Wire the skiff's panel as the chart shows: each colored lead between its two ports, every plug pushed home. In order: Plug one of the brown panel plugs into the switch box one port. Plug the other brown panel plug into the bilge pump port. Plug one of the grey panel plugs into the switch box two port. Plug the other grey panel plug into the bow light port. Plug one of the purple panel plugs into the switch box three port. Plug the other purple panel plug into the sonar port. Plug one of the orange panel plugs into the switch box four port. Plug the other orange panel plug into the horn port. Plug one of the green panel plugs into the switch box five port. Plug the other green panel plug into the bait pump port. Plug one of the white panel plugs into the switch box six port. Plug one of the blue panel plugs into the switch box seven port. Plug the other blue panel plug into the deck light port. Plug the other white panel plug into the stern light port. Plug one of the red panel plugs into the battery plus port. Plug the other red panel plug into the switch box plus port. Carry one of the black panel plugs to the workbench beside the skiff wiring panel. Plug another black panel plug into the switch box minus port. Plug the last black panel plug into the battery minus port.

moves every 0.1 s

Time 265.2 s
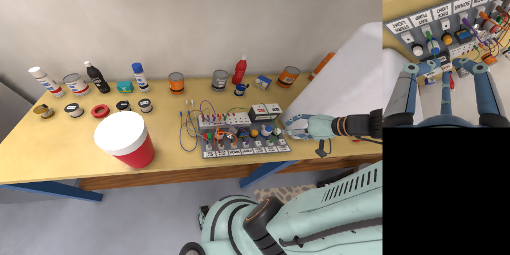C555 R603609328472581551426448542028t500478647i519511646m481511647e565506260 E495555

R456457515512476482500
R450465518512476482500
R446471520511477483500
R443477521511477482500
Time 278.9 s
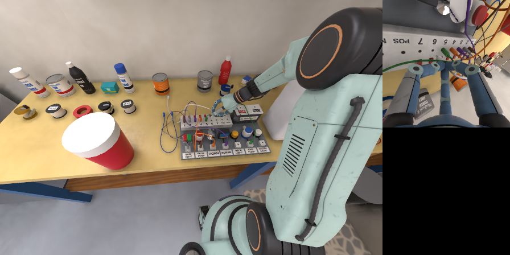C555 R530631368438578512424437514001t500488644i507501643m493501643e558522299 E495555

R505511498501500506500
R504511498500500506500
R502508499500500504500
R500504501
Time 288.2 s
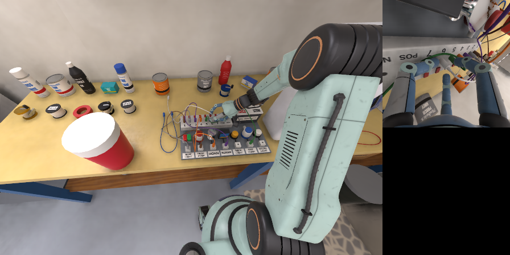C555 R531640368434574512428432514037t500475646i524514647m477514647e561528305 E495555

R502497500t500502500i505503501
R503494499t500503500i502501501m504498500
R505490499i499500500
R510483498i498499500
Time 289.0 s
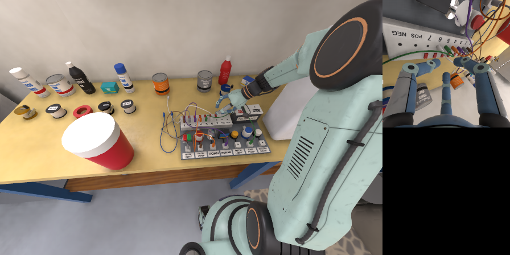C555 R537621367443581510418442503029t500478646i521512647m481511647e560519294 E495555

R484458500508484478500i497498499
R475459501509483476500
R468462502511482475500
R461467501513482475500
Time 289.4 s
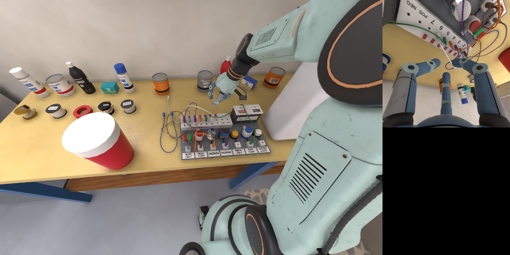C555 R526604367473595513406477474028t500478646i519511646m481511647e549511280 E495555

R457471501514482476500
R453475501515481478500
R449480501516481479500
R445487501518481479500
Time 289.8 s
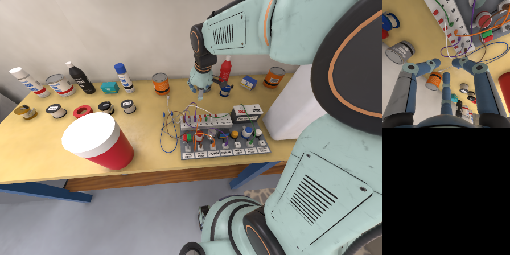C555 R505594368500595532416517448028t500478646i519511646m481511647e541509273 E495555

R443494501519481481500
R442504501519480482500
R443513501518479483500
R445525501518479483500
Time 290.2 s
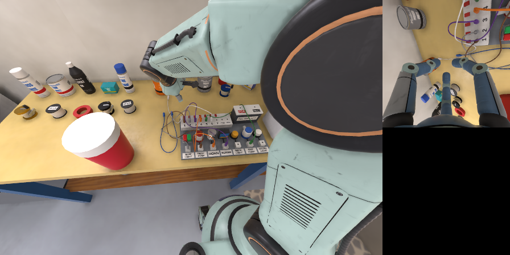C555 R480597369511581558444553436028t500478646i519511646m481511647e530511273 E495555

R449535501517478484500
R456545501515477485500
R465553501513477487500
R474560500510478489500
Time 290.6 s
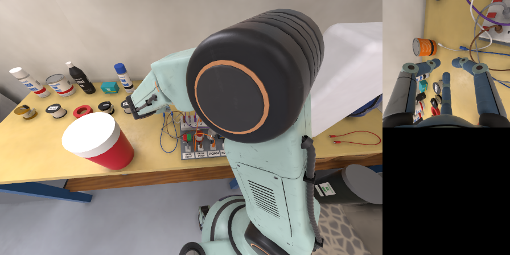C555 R462616370504565576479575437028t500478646i519511646m481511647e514519280 E495555

R482563500507478490500
R490559501504480492500
R496551501501484494500
R500537501500489496500
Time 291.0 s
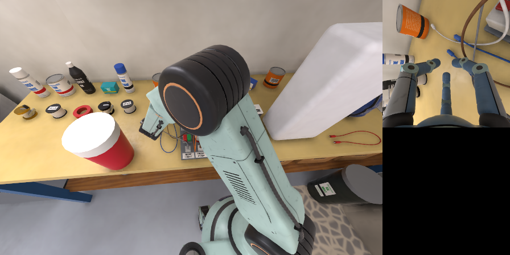C555 R456640370491561578505579439028t500478646i519511646m481511647e504530288 E495555

R502523501500493498500
R502511501
R501504500500499500500
R501500500
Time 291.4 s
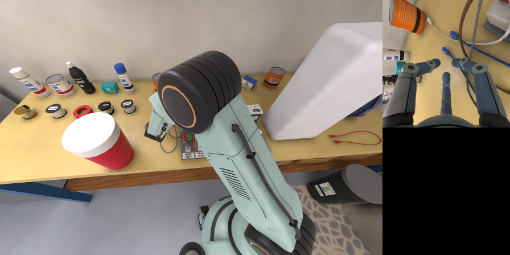C555 R456644370488561578508579439028t500478646i519511646m481511647e502533291 E495555

hold
hold
hold
hold
R500502505
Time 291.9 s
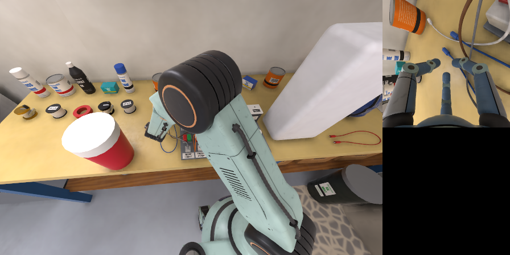C555 R457644370488561578508579439028t500478646i519511646m481511647e503533291 E495555

R499504510
R498507516500499500500
R498509520
R499512521500499500500
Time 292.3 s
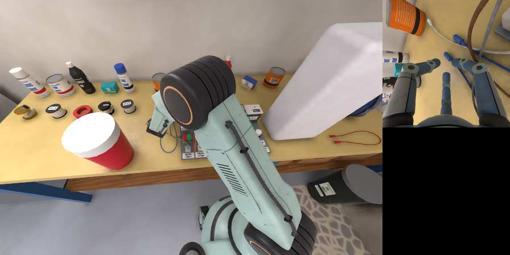C555 R456647378487561578509579439028t500478646i519511646m481511647e502537295 E495555

R499514519
R499515513
R499515506
R499512502
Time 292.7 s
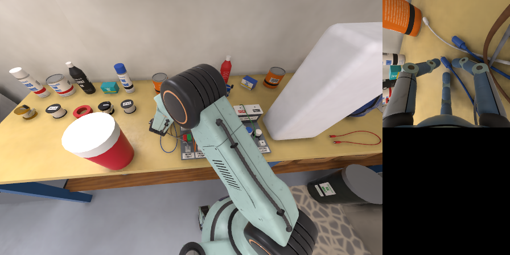C555 R456653382487561578509579439027t500478646i519510646m481510647e500543300 E495555

R500508501
R500507500
R500507501i500504501
R500507501m499505501
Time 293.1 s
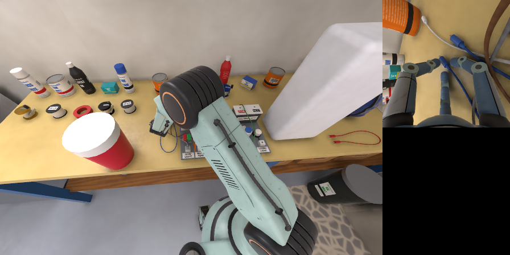C555 R455654383486561578509579440024t500478646i519506645m482506645e499544301 E495555

Ri501506502m498507501
Ri501507502m498508502
Ri502508502
Rt500505500i490499501m510499501
Ri484496494m514496495
Rm514497495
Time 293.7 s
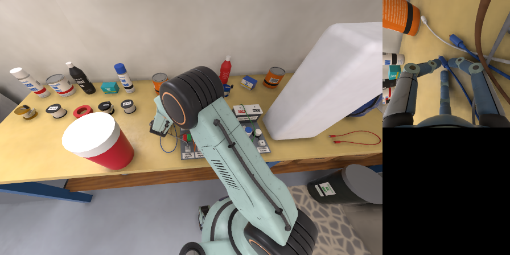C555 R455655382487561578509579440014t500481646i513503645m487503645e499544301 E495555

R500503502500500499500i493499497m506500498
Ri496503500m503505501
Ri495502499
Ri495501499m502505501
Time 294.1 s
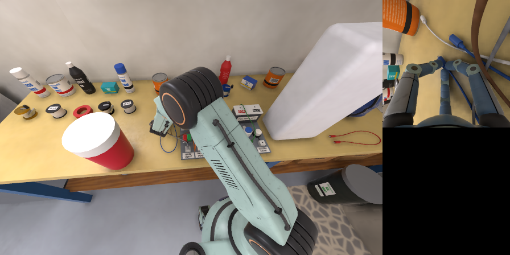C555 R455655383487561578510579440008t500483646i509502643m490502644e499545301 E495555

Ri495500499m501504501
Rm500504502
Ri495500499m499505502
R500502500i495500499m498505502
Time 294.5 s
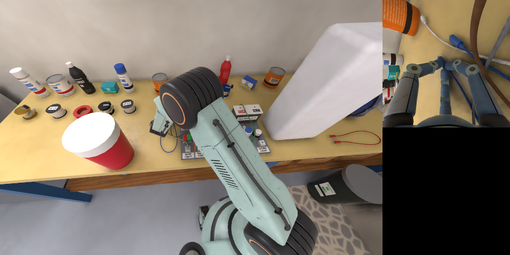C555 R455655383487561578510579440008t500483646i508502644m490502644e499545301 E495555

Ri495500499m497505502
Ri496500500m497505503
Rm496506503
Ri498500500m496506503
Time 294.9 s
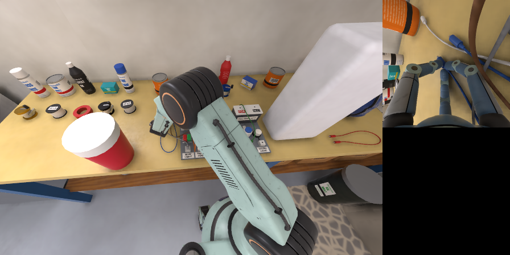C555 R455655383487561578510579440008t500483646i507502645m488502645e499545301 E495555

Rt500502500i487495491m518495489
Ri486495490
Ri487495491m517495490
Rt500502500i488498493m515498492
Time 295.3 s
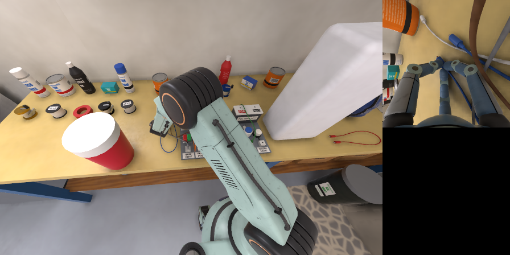C555 R456656383487561578510579440006t500483647i506499643m490500643e499545301 E495555

Rt500503500
Rt500504499
Rt500505498
Rt500506498
Rt500506497
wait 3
R500499500
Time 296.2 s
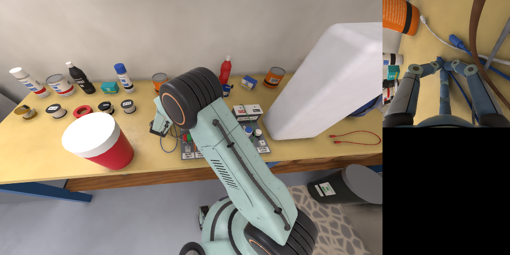C555 R455656383487561578510579440005t500485646i507500643m490500643e499545301 E495555

R500497500
R500494500
R500489500500500501500
R499483499501500501500t500496502
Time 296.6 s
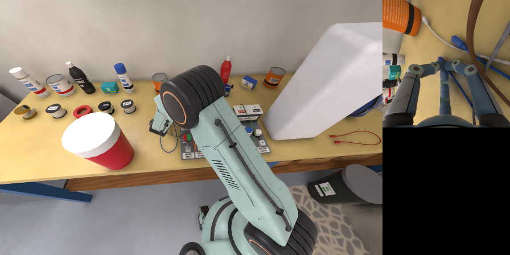C555 R455653382487561578509579440003t500487646i507500643m491501643e500543300 E495555

R499475499502500502500t500495502
R497468499504501504500t500493503
R496460498505502507500t500496501
R495454497506503509500t500501500
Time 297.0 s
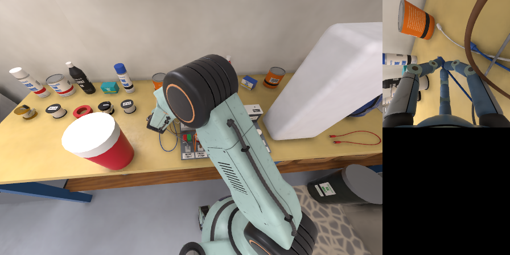C555 R454639382484556581503583444008t500481648i507500643m491500643e504535295 E495555

R495447497508503511500t500503499
R494442497510503512500
R493439497511504515500
R492438496512504517500
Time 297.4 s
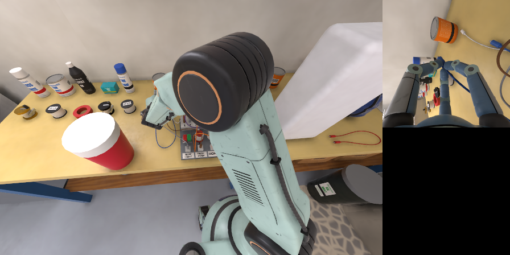C555 R452614381479541589485589456006t500483648i507500643m491500643e510525286 E495555

R493436496512504519500
R493436496512504521500
R492436497513503522500
R492437497514502522500
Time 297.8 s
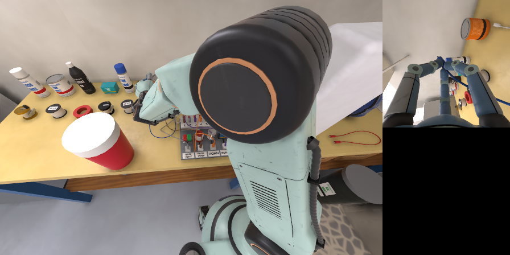C555 R448585379476517596456586474006t500483648i507500643m491500643e516518278 E495555

R492436497514501523500
R492437497513500524500
R492436497513499524500
R492437497514499525500
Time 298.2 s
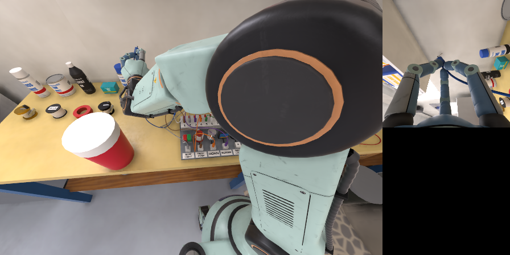C555 R445556378475489596428568489006t500483648i507500643m491500643e519515274 E495555

R491437497515498526500
R491437497515497526500
R492438498515496526500
R492437498516495527500
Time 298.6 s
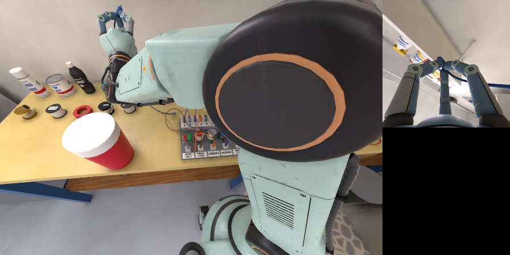C555 R442528376482460590407537497006t500483648i507499643m491500643e517515274 E495555

R491439498517495526500
R490441498518495526500
R491444499517496525500
R492448499516496523500
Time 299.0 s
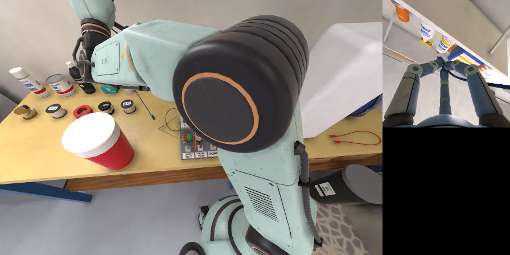C555 R439500375497435576400499495006t500483648i507499643m491500643e510521278 E495555

R493455499514497519500
R494463500512498516500
R494470501510499513500
R495478501508499509500
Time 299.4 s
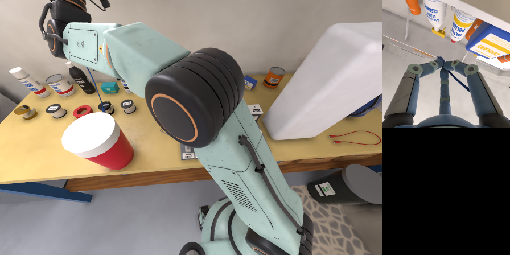C555 R437483374513423563404475489006t500483648i507499643m491500643e500530284 E495555

R497485501506500506500
R499492501504500504500
R499497501
hold
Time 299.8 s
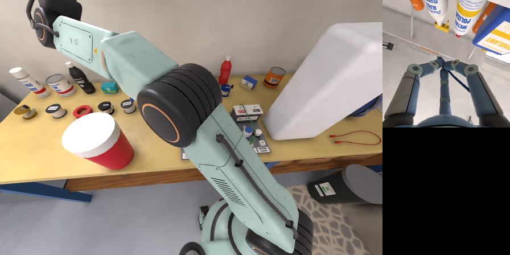C555 R436478374518421558406469487006t500483648i507499643m491500643e495536287 E495555

hold
R500500500
hold
hold
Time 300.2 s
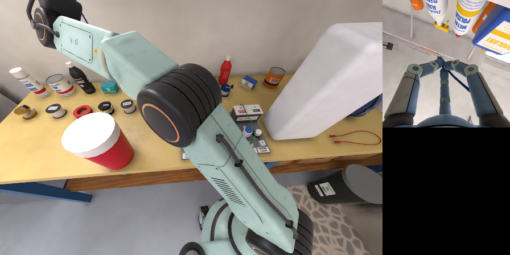C555 R436478374518420558406470487006t500483648i507499643m491500643e495536287 E495555

hold
hold
hold
hold
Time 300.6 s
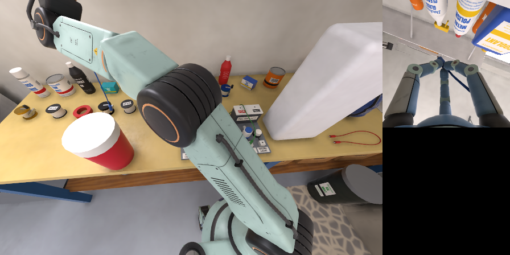C555 R436478374518420558406470487006t500483648i507499643m491500643e495536287 E495555

hold
hold
hold
hold
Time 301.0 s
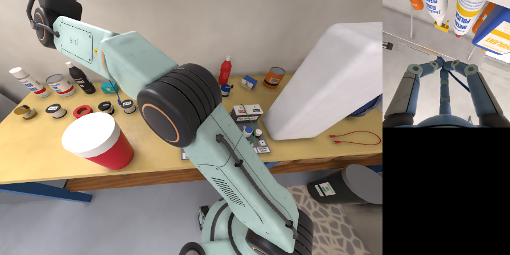C555 R436478374518420558406470487006t500483648i507499643m491500643e495536287 E495555

hold
hold
hold
hold
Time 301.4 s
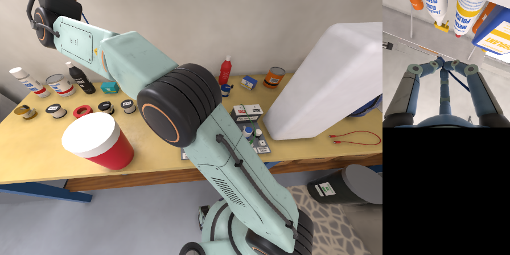C555 R436478374518420558406470487006t500483648i507499643m491500643e495536287 E495555

hold
hold
hold
hold
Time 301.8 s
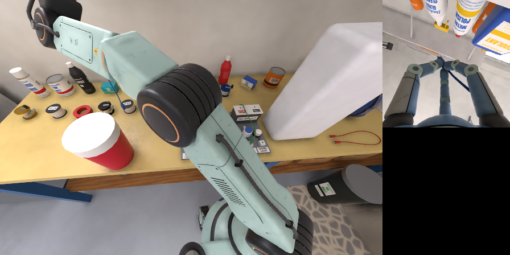C555 R436478374518420558406470487006t500483648i507499643m491500643e495536287 E495555

hold
hold
hold
hold
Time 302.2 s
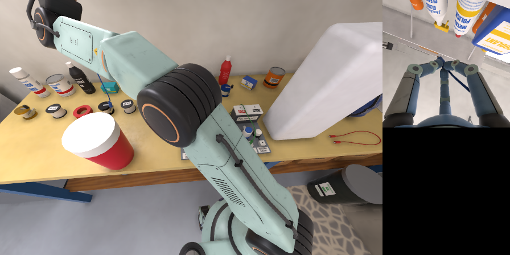C555 R436478374518420558406470487006t500483648i507499643m491500643e495536287 E495555

hold
hold
hold
hold
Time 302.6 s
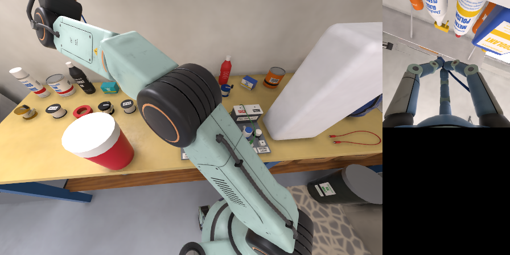C555 R436478374518420558406470487006t500483648i507499643m491500643e495536287 E495555

hold
hold
hold
hold
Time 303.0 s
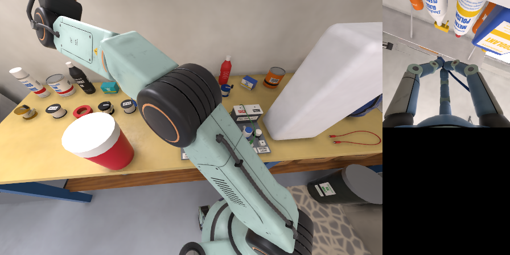C555 R436478374518420558406470487006t500483648i507499643m491500643e495536287 E495555

hold
hold
hold
hold
